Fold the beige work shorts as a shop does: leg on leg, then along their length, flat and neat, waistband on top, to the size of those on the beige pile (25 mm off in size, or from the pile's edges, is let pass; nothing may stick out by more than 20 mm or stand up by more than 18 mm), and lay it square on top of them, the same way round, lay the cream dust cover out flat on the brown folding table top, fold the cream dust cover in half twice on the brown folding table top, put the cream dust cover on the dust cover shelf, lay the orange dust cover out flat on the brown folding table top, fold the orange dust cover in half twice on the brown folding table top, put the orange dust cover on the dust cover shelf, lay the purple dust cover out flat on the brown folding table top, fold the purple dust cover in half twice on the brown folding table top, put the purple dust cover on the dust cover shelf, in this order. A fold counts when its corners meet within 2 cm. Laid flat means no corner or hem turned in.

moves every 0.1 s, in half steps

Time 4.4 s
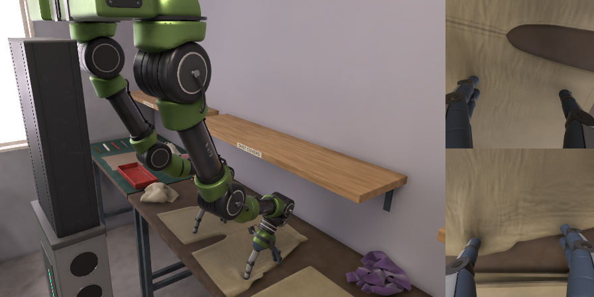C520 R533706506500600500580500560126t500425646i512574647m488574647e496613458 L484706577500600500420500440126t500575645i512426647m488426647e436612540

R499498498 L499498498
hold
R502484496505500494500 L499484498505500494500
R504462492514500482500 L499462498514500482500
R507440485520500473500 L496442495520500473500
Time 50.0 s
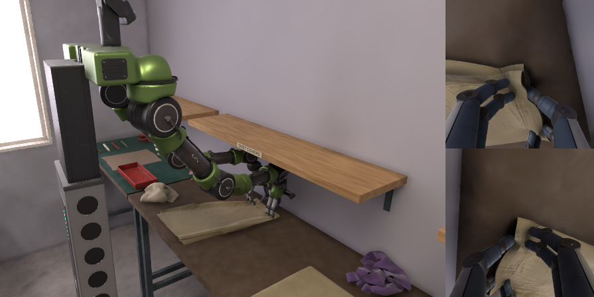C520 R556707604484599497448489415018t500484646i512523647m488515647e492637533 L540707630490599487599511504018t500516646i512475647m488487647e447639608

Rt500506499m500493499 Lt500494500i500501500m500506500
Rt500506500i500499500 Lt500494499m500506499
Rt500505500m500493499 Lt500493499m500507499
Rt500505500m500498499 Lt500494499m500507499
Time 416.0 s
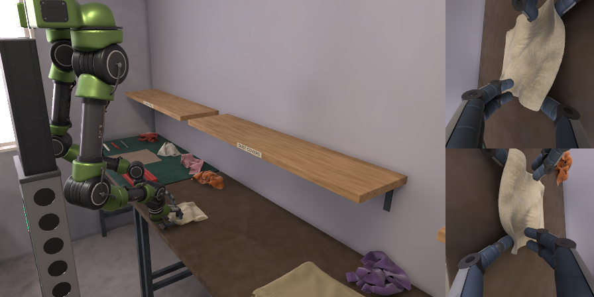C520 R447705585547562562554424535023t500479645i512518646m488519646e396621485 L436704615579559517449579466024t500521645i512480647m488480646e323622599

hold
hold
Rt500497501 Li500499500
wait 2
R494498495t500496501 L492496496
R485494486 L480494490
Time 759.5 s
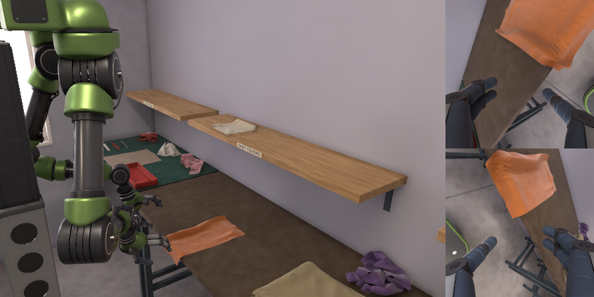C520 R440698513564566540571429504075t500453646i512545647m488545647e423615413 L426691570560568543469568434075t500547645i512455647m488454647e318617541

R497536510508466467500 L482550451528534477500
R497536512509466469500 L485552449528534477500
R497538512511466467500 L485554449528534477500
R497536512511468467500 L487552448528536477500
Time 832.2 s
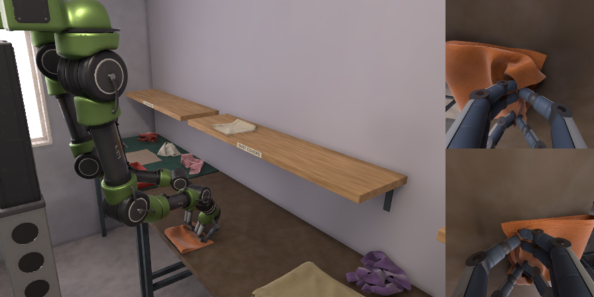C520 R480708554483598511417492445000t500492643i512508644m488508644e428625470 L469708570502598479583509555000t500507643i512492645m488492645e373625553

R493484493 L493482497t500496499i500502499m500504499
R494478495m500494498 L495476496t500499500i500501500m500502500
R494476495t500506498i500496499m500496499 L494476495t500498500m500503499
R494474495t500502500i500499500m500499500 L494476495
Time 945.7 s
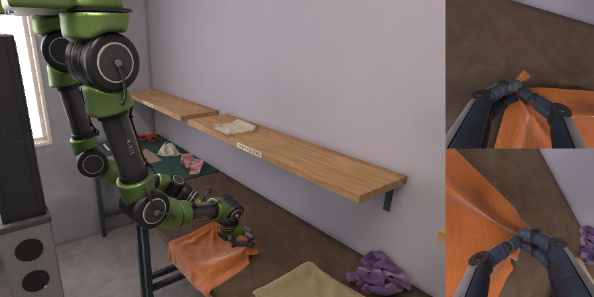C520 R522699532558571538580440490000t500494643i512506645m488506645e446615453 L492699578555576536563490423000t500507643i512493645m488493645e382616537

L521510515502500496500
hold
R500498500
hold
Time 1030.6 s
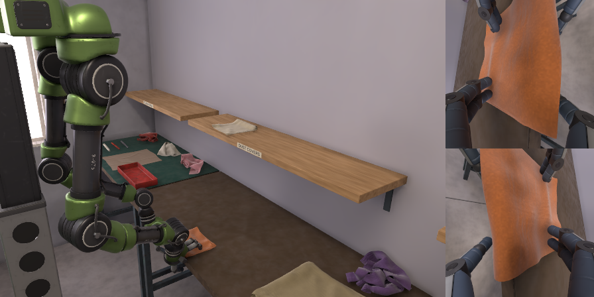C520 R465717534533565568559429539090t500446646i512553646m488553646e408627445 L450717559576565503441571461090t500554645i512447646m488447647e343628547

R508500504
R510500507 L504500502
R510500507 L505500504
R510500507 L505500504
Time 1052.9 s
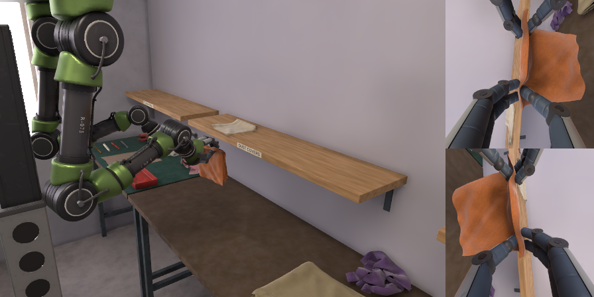C520 R490607546554518582517402511000t500494646i512510648m488510648e403603442 L473607570597518517483598489000t500509646i512492648m488495647e339604547

R554392530506500491500 L553390533506500491500
R554392530504500492500 L553392533504500492500
R554394530504500492500 L553394533504500492500
R554406530 L552406531
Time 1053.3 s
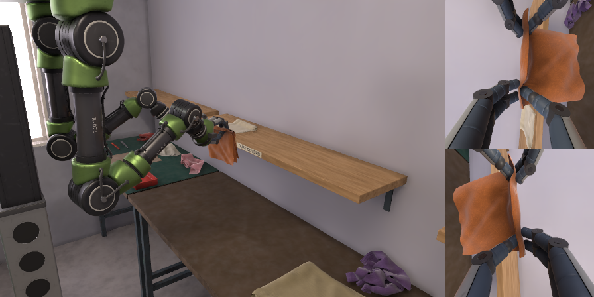C520 R498591551554514583513401508000t500494646i512510648m488510648e414606452 L481590575597514518488599492000t500509646i512492648m488495647e353606550

R552422531 L552420531
R551432530 L552432531
R551436530 L551438532
R551438530 L552440531
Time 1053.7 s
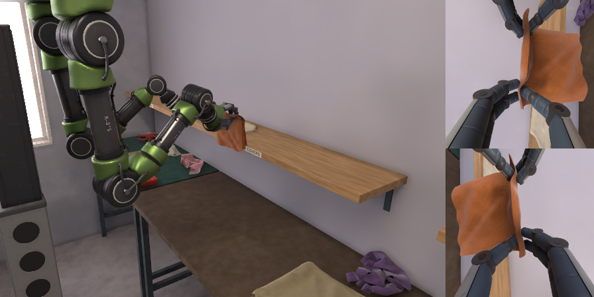C520 R507580556554513583512401508000t500494646i512510648m488510648e425606463 L490579580598513518488599492000t500509646i512492648m488495647e368606553

R552440531 L553442533
R556452536500500503500 L556452536500500503500
R561464540498500504500 L561466540498500504500
R565474542496500505500 L564476545496500505500
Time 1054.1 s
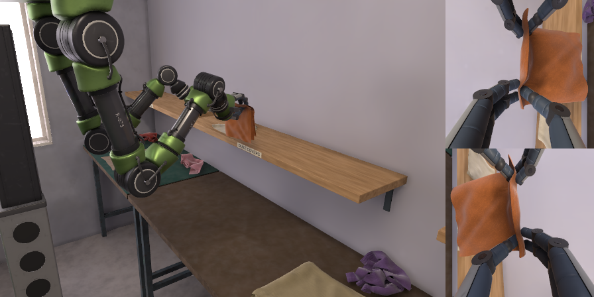C520 R516573562554514583513401508000t500494646i512510648m488510648e437604473 L500573586597514518487599492000t500509646i512492648m488495647e383603558

R568480542496500505500 L566482546495498506500
R569482544496500508500 L568482547495498506500
R569484544496502508500 L567484545496500508500
R567490545494502509500 L566486546496500508500
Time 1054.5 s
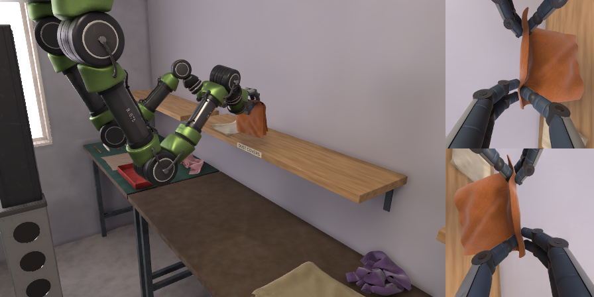C520 R528571569554518582517402511000t500494646i512510648m488510648e448599482 L511570593597518517483598489000t500509646i512492648m488495647e395599563

R567496545494500509500 L566492546494500509500
R567500545494500509500 L566496546493500510500
R567502545493500510500 L567500545493500510500
R567502545493500510500 L568502547493500510500
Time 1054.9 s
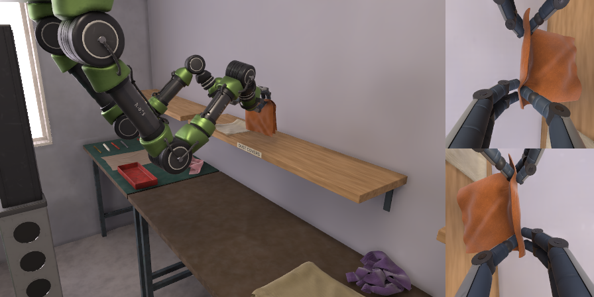C520 R539571577553524582522404514000t500494646i512510648m488510648e458593489 L522570601596524517478596485000t500509646i512492648m488495647e406592569

R567502545493500510500 L566504546493500510500
R565502542493500510500 L563506543493500510500
R560504538493500510500 L558506539493500510500
R556506536493500510500 L555506539494500512500
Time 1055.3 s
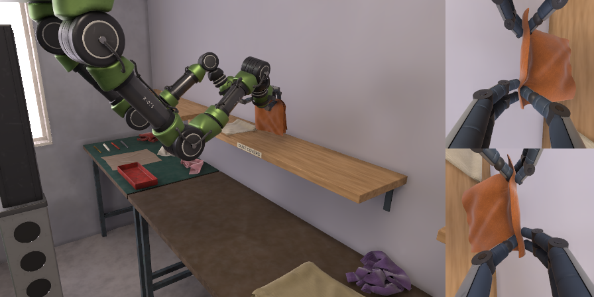C520 R549572584551530581528406518000t500494646i512510648m488510648e467585496 L532572608594530515473594481000t500509646i512492648m488495647e415585574

R553506536493500510500 L553506538494500512500
R555506534493500510500 L553506538493500510500
R555508534493500510500 L551508537494500509500
R548508529494500509500 L546508533494500509500
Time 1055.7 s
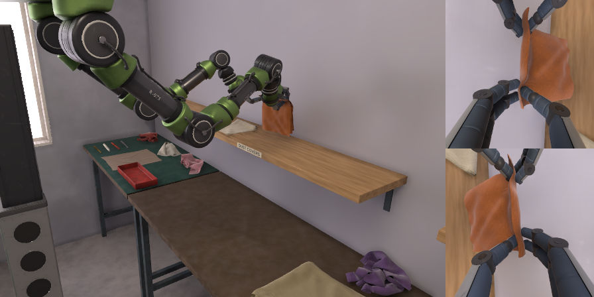C520 R558574589549536579533408522000t500494646i512510648m488510648e474577501 L541573614592536514467592478000t500509646i512492648m488495647e423576578

R540508525494500509500 L537510527494500509500
R532508521495500506500 L532510524496500508500
R530510520495502506500 L528510522496500508500
R528510519495502506500 L527510520496500508500
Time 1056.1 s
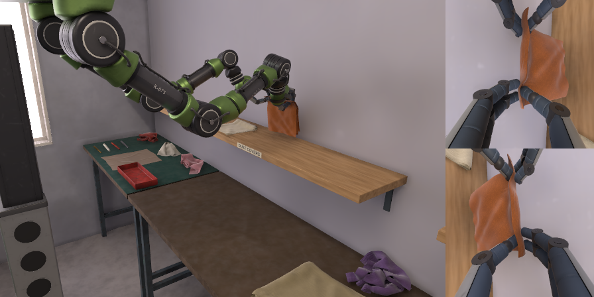C520 R564576593548540578537410524000t500494646i512510648m488510648e479570504 L547575618590541513463590476000t500509646i512492648m488495647e428569581

R528510519495500506500 L527510520495498506500
R521514512496500505500 L519512516496498505500
R513518508498500504500 L511516509
R505520504498500504500 L504520505498500504500
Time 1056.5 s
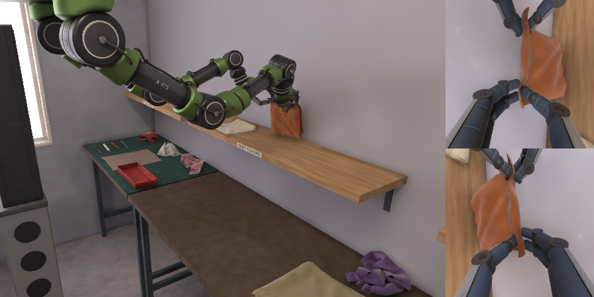C520 R568579596546543577540412526000t500494646i512510648m488510648e482565506 L551578620589544513461588474000t500509646i512492648m488495647e432564583

R500518500 L498518501
R497512500 L497512500
hold
L497502500
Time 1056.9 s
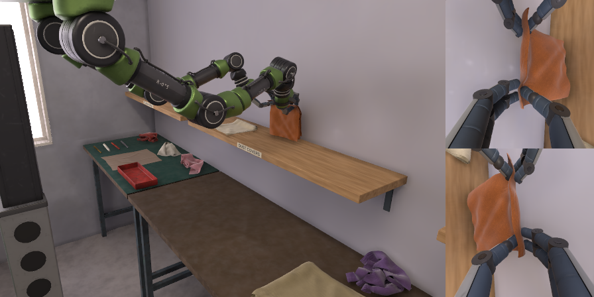C520 R568581596546544577540412526000t500494646i512510648m488510648e483564507 L551580620589544512460588473000t500509646i512492648m488495647e432563584

hold
R498498497
hold
hold
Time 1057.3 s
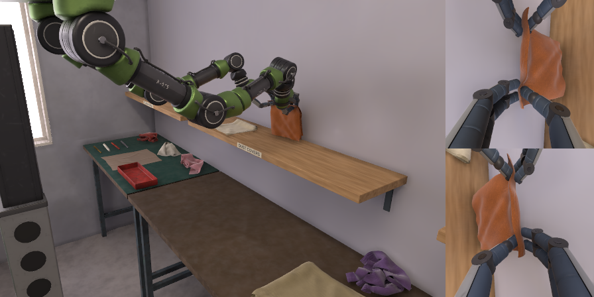C520 R568581596546544577540412526000t500494646i512510648m488510648e483564507 L551581620589545512460588473000t500509646i512492648m488495647e432563584

hold
hold
hold
hold
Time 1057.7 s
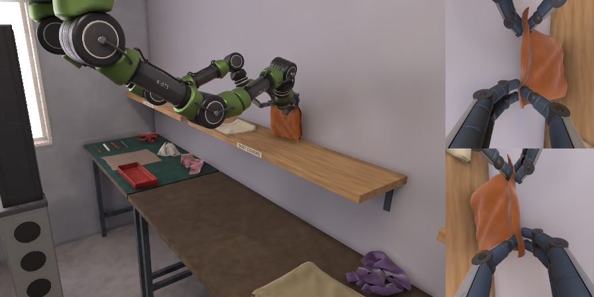C520 R568581596546544577540412526000t500494646i512510648m488510648e483564507 L551581620589545512460588473000t500509646i512492648m488495647e432563584

hold
hold
hold
hold
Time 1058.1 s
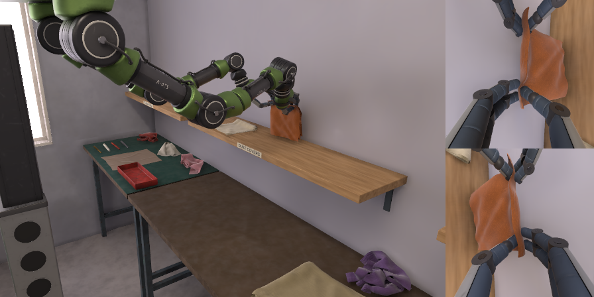C520 R568581596546544577540412526000t500494646i512510648m488510648e483564507 L551581620589545512460588473000t500509646i512492648m488495647e432563584

hold
hold
hold
hold
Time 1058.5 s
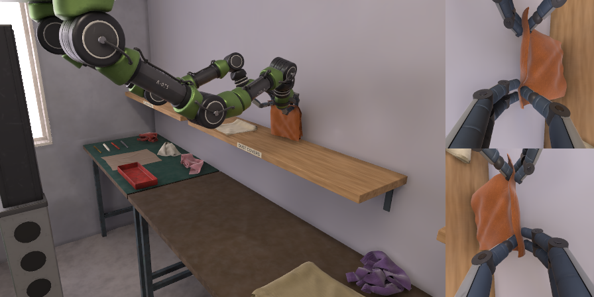C520 R568581596546544577540412526000t500494646i512510648m488510648e483564507 L551581620589545512460588473000t500509646i512492648m488495647e432563584

R496500498 L494502499
R495504496 L493504497
R490508493 L488508494
R483510487498500501500 L482508489498500501500
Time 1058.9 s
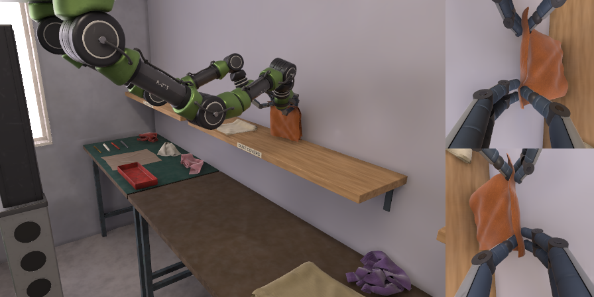C520 R567582596546544577540412526000t500494646i512510648m488510648e482565506 L550582620589545512460588473000t500509646i512492648m488495647e431564583

R475510483 L477510485
R474510482 L473510483
R473510483500500503500 L473510483498500501500
R473510483 L473510483
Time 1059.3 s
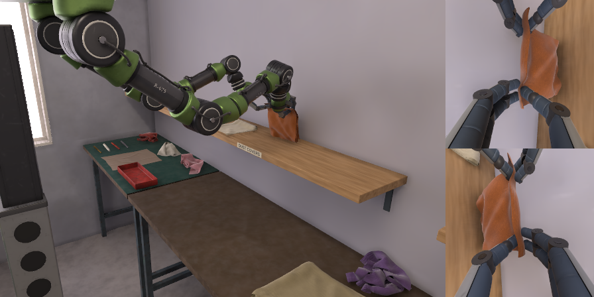C520 R564584593546545577541413527000t500494646i512510648m488510648e480569505 L547583618588545512459587472000t500509646i512492648m488495647e429568582

R473512483500500503500 L473514483500500503500
R472518481498500504500 L473516483498500504500
R472520481 L472520481
R470522480497500502500 L470520482498500504500
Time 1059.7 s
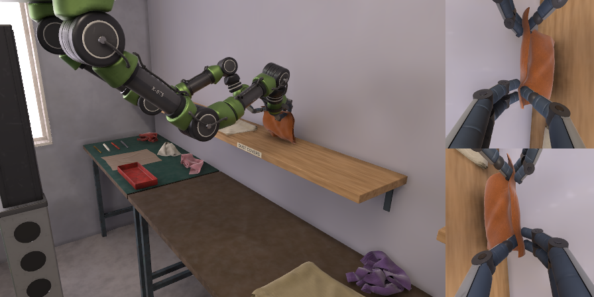C520 R560587591545547576543414527000t500494646i512510648m488510648e477573503 L543586615587547512457586472000t500509646i512492648m488495647e426572580

R470522480497500502500 L469522481498500504500
R468520479498500504500 L469520481
R469522481498500504500 L469522481498500504500
R470524480498500504500 L472524481
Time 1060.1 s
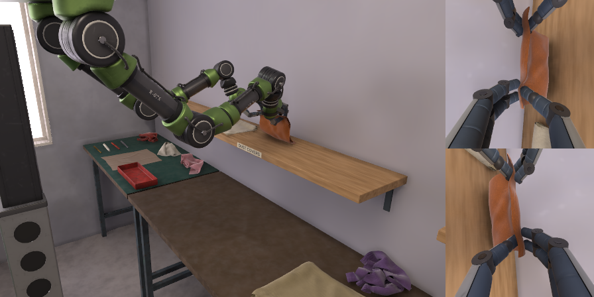C520 R555591588544549575545415529000t500494646i512510648m488510648e474577501 L539590612587549511456585471000t500509646i512492648m488495647e423576579

R472526481498500504500 L472526481498500504500
R472526481498500504500 L472528481498500504500
R472526481498500504500 L470528480498500504500
R470528480 L470530480497500502500
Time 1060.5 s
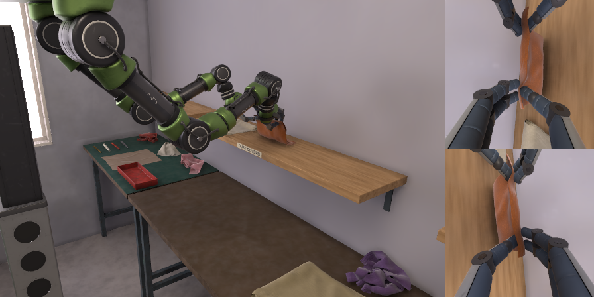C520 R551595585543550575546416530000t500494646i512510648m488510648e471581498 L534595609586551511454584470000t500509646i512492648m488495647e420580577

R473528480497498502500 L472528481497500502500
R473528480497498502500 L470530482497500502500
R474528482498500504500 L473528483498500504500
R473528483498500504500 L473528483498500504500
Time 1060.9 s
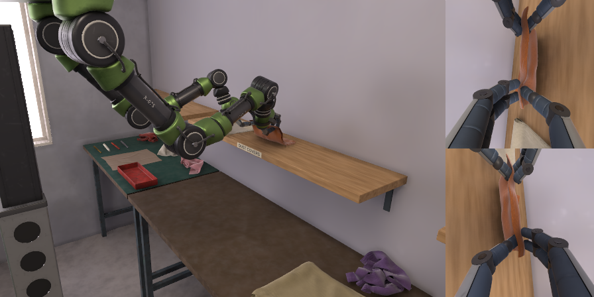C520 R547600582542552574548418531000t500494646i512510648m488510648e468584496 L530599607585552510453582468000t500509646i512492648m488495647e416584575

R473528483498500504500 L474526484498500504500
R474528482498500504500 L474528484498502504500
R475528483498500504500 L475528486498502504500
R478528484 L475528486
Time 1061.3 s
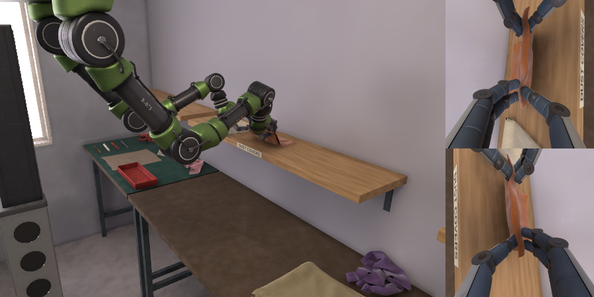C520 R544605580541554574549419532000t500494646i512510648m488510648e465588494 L527604604584554509451581468000t500509646i512492648m488495647e413587573

R479528485497500502500 L478528486497500502500
R479528485 L479526488
R479528485497500502500 L479528488498500504500
R479528485 L477528489
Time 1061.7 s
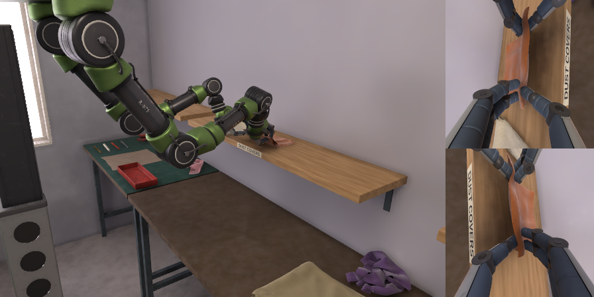C520 R541609578540555573550420533000t500494646i512510648m488510648e462590492 L524609602583555508450580467000t500509646i512492648m488495647e410589572

R479528485498500504500 L477528489498500504500
R482526486m500480490 L477528489
R487518489 L484520492
L489510495
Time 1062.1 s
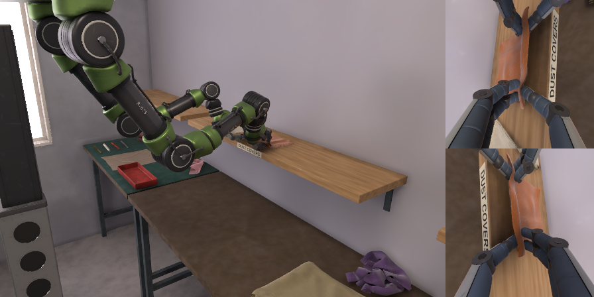C520 R538613576539556572552421533000t500494646i512510648m488510647e460592490 L521613601582557508449579466000t500509646i512492648m488495647e407591571

hold
hold
R498498497
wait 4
R502492499498500501500 L498494501498500501500t500475486
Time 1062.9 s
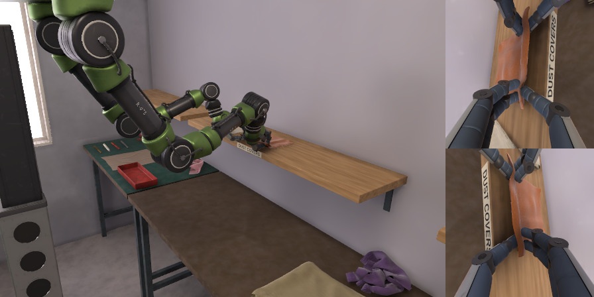C520 R538614576539557572552421533000t500494646i512510648m488510647e459592490 L521613601582557508449579466000t500509646i512492648m488495647e407591570

R503488500498500504500t500520489i500485492m500485493 L500490503498500504500t500481489i500516491m500514492
R504484502496500505500t500503496i500497497m500497497 L502486503t500496496i500502496m500500497
R504484502t500488499i500508499m500508499 L501486504496500505500t500510499i500490498m500488499
R496488498498500504500t500485499i500510499m500510499 L496488501t500513500i500488499m500486500
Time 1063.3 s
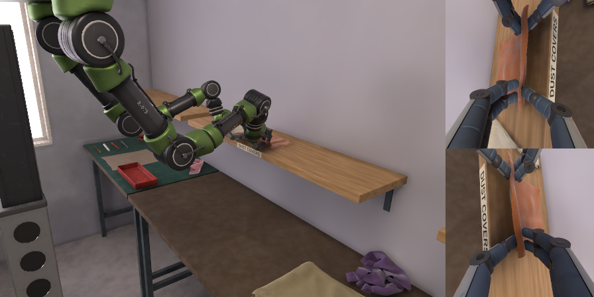C520 R538612576538558572553423535003t500491645i512511647m488511646e461591491 L521612601581558507447577465003t500510644i512490646m488492646e408590571

R487492492t500484501i500510500m500511501 L488492494t500513501i500488501m500486501
R479496488t500493500i500505500m500505500 L482496489t500506501i500494501m500493501
R477498485 L479498485m500498500
R477500485t500501500 L479498485t500499500
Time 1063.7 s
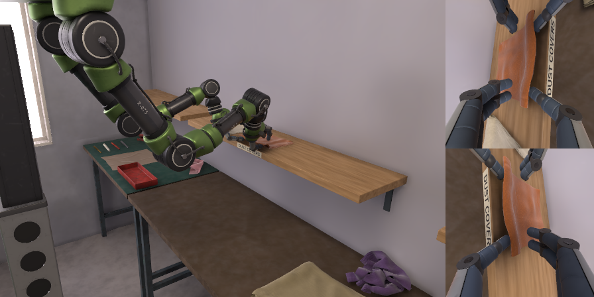C520 R537612575538559571554423535026t500478645i512520646m488520646e460592490 L519611600580559506446577464025t500522646i512480646m488480647e407591571

R477500485 L478498484
R473498483 L474498482
R468496479 L470496480
R464494477 L466492477
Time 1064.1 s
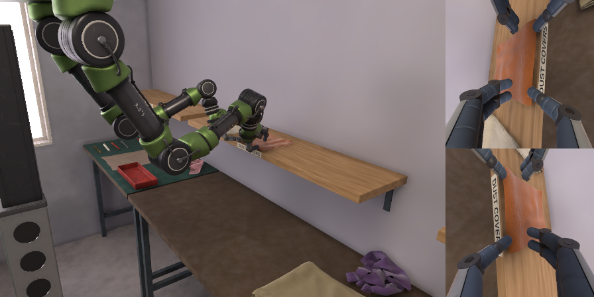C520 R533612572538559571554424535025t500479645i512520646m488520646e457594488 L516611598580559506447577464024t500521646i512480646m488480646e404593569

R464490477 L464492477
R473492483 L473492483
hold
R492498496
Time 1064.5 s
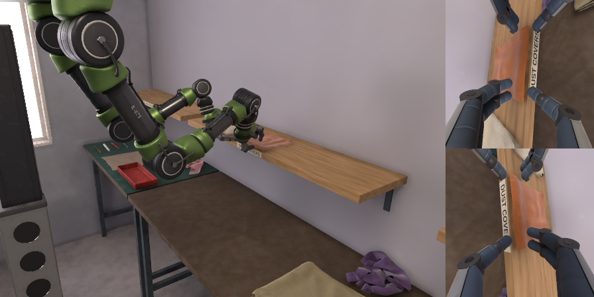C520 R528611569538559571554423535025t500479645i512520646m488520646e454596486 L511610595580559506447577464024t500521646i512480646m488480646e401595568

hold
hold
hold
hold
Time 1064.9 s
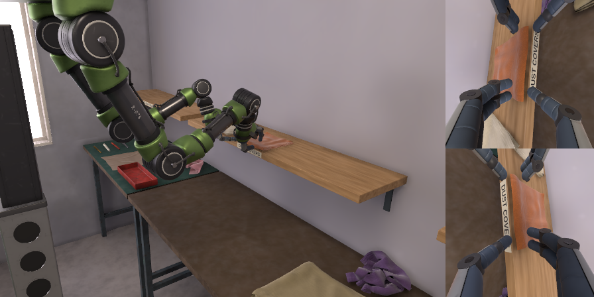C520 R528611569537559571554424535025t500479645i512520646m488520646e454596485 L512610595580559506446577464024t500521646i512480646m488480646e401595568

L496498498
R496498498 L495498496
R496496498
hold
